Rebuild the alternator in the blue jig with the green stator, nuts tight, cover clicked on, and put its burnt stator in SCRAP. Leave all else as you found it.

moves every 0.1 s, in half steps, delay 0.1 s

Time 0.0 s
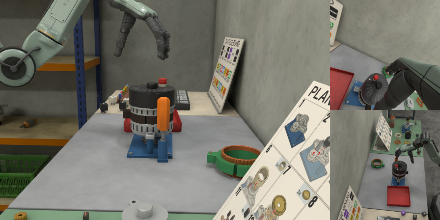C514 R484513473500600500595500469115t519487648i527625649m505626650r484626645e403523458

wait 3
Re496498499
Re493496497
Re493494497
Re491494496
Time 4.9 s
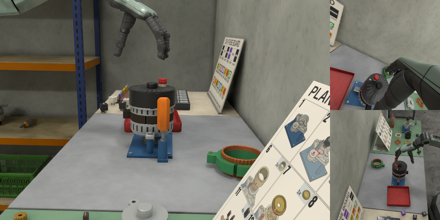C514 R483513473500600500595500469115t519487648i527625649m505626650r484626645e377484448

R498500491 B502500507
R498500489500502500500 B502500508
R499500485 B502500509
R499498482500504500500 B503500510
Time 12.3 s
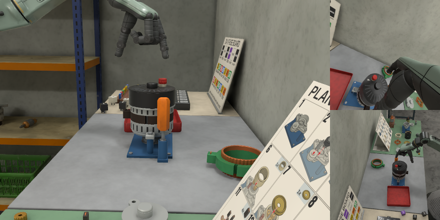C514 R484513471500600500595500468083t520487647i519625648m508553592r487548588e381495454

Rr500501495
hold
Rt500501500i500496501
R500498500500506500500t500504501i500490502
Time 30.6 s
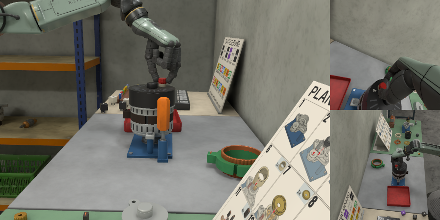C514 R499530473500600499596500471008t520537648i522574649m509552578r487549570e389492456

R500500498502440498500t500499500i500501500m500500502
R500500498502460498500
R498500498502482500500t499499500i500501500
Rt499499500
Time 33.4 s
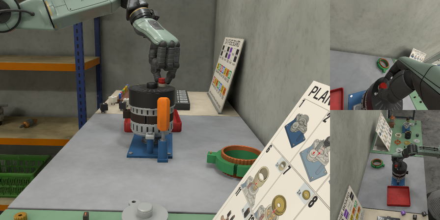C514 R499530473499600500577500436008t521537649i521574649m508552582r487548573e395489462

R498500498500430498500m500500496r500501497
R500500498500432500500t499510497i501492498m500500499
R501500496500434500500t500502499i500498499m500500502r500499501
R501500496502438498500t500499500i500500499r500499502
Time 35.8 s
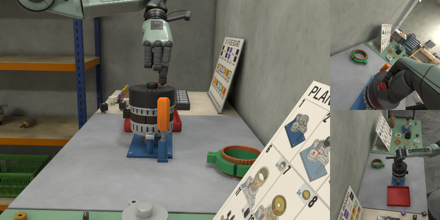C514 R499531473500600499499499400011t518535649i521576650m507552590r487548579e414476471

R500498498502452500500t502513497i501490497m501500496r500500496
R500498498500432500500t503516496i502487496
R498498498500428500500t502515496m500500496r500500496
R500500498500428500500t501516495i502487496m500500496r500500497
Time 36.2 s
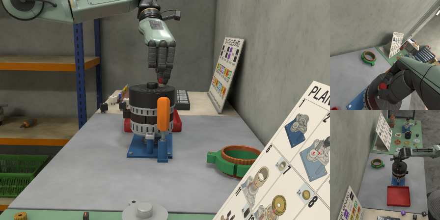C514 R499530473499600500534500406008t520536649i521574650m508552586r487548576e407481468

R500500498500426498500m500500496r500500497
R500498498500426498500t500516496m500500496r500501497
R498498498500428498500m500500496r500501497
R498500498500430500500
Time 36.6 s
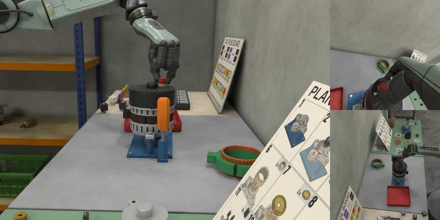C514 R499530473500600500579500438008t520536649i521573650m508552581r487549572e395489461

R498500498500430500500m500500497r500501497
R498500498502432498500t500509498i501493498m500500499r500500499
R498500498502436498500t500501500i500499500m500500501r500500501
R500500498502442500500t500499500i500500499m500500502
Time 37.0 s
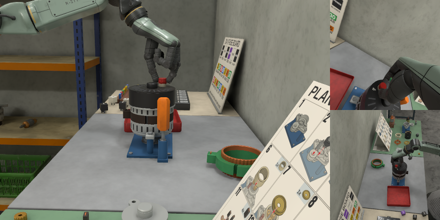C514 R499530473500600499599500485008t520537649i521575650m508552578r487549569e387493455

R500500498502464500500t499499500i500500499
R500500500502486500500t499499500
Rt499499499i500501500
R500500500500504500500t499496499i500502500
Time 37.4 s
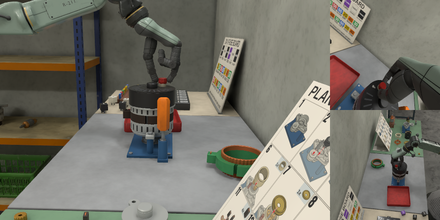C514 R499530473500600500600500508011t521535649i521576649m508552580r487550571e387493452

R500500500500528500500i500502500
R498500500500552500500t499496500
R500500500500562500500t499499500m500500503r500499503
R500500502500566500500i499501501m500500506r500499506
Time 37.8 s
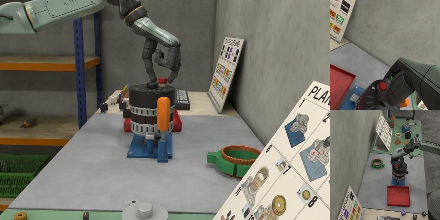C514 R499530472500600500598500481016t520531648i521579649m508552580r487549571e387493454

R502500502498568500500t500501501m500500503r500499506
R502500500498570500500i499501500m500500503r500500505
R500498500500572500500t500501500m500500503
R500498500500572502500r500500502
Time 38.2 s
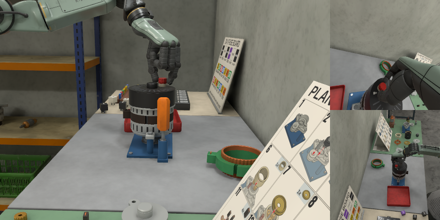C514 R499530473501600501576500435016t519531649i520580650m508552585r487548578e392490459

R500500502498574502500m499500503
R502500502498574502500m499500503
R502500502500572502500t500504500i500497500
R500498500500572502500i501496500
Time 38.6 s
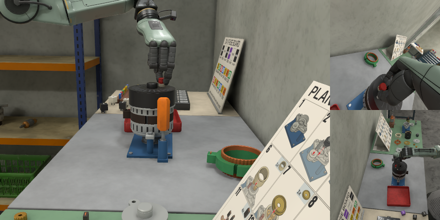C514 R499530473501600500530500404015t520532648i520581650m508552589r487548579e405483467

R498498500500554502500t500504500i501496500
R500498498500526502500t500499500i500496500
R500500498500490502500t501502500i500499500
R500500498502452500500t501508498i500495498m500500498r500500498
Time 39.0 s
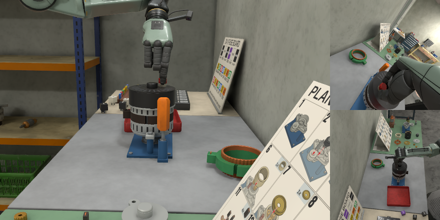C514 R499530473500600500499500400012t519533649i521576650m508552589r487548579e415475471

R498500500502432500500t502514497i501490497m500500496r500500496
R498498500500428500500t502515496i502488496
R498500498498426500500t500515496i502488497m500500496r500500496
R500500498500426498500m500500496r500500497
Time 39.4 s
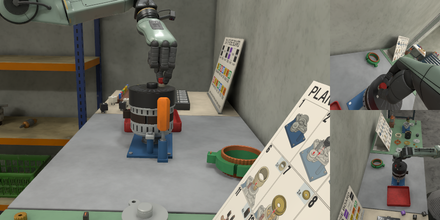C514 R499530473499600500547500412008t521536648i521574649m508552586r487548576e404484467

R500498498500426498500m500500496r500500497
R498498498500426498500i502488496m500500496r500501497
R498500498500428498500m500500496r500501497
R498500498500432500500
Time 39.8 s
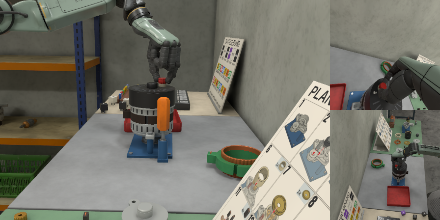C514 R499530473500600500586500450008t520536648i522574650m508552580r487549571e392491459

R498500498502434500500t500508498i501493498m500500499
R498500498502434498500t500501500i500499500m500500502r500500501
R498498498500442498500t500499500i499500500
R500498498500466498500t499499500i500500499
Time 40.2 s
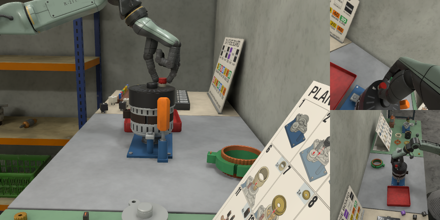C514 R499530473500600499600500496009t521536649i521576650m508552580r487549571e387493453

R500500498502488500500t499499500i500500499
Rt499499500
Rt499497500i500502501
R500500500500506500500
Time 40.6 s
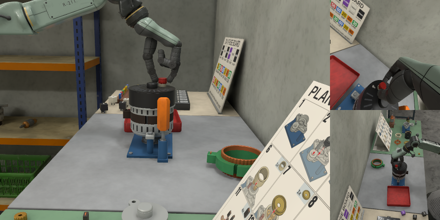C514 R499530473500600500600500506011t521534649i521577649m508552581r487549571e387493452

R500500500500530500500i500501500
R500500500500552500500m500500502r500499502
R500500502500562500500t499500500i499501500m500499504r500499505
R500500502498566500500i499502500m500498504r500499506
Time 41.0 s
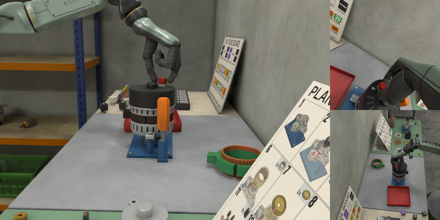C514 R499530472500600501598500479014t521532649i521578650m508552582r487549572e387493454

R500498502498570500500m500499504r500500505
R500498502500572500500r500500503
R502500500500572500500m500501503r500500502
R502500500498572502500
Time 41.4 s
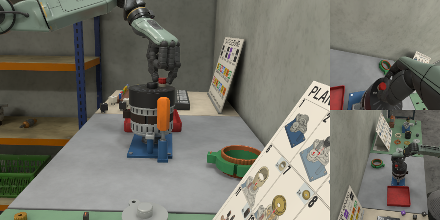C514 R499530473500600501574500432014t520532649i520580650m508551586r487548578e393490460

R500500502498572502500m500501502
R500498502500572502500t500501500m500501502
R500498500500574502500t499505500i500497500
R502498500500572502500i500496500
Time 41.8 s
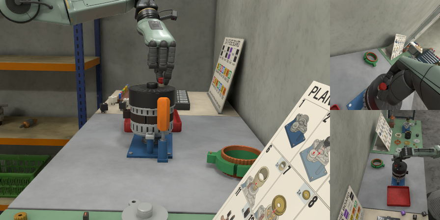C514 R499530473501600500527500404014t520533649i520580650m508552589r487548579e405483467

R500500500500548502500t500501500
R500498498500520502500t501499499i500496500
R500498498500482502500t502504499i500499500
R500500500500446500500t502510498i501495498m500500498r500501498
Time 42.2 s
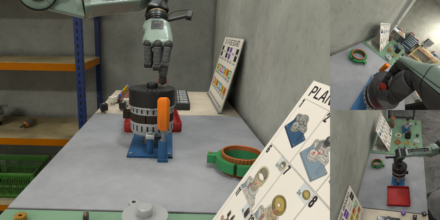C514 R499530473500600500500500400011t518533649i521576650m508552589r487548579e415475471

R498500500500430500500t502515497i502490497m500500496r500500496
R498500498500428500500t501516496i502488496
R498500498500426500500m500500496r500500497
R498500498500426500500m500500496r500500497
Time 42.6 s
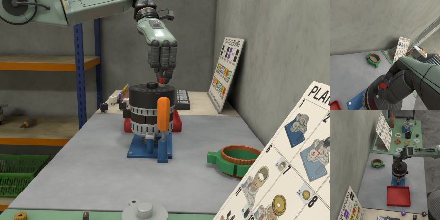C514 R499530473499600500549500413007t521537648i521574649m508552586r487548576e404484466

R499500496500426498500m500500496r500500497
R499500496500426498500t499515496m500500496r500501497
R498500498500430498500m500500496r500501497
R500500498502432500500t499514496r500501497
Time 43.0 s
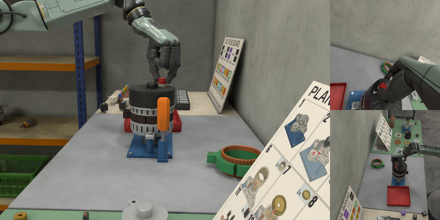C514 R499530473500600499588500452007t521537649i521574649m508553580r487549572e392491459

R501500496502434500500t499506498i500494498m500500499r500500499
R499500496500436498500t500499500i500499500m500500502r500499502
R499500496500446498500i501500500
R500500498502468500500t499499500i501500500m500500502
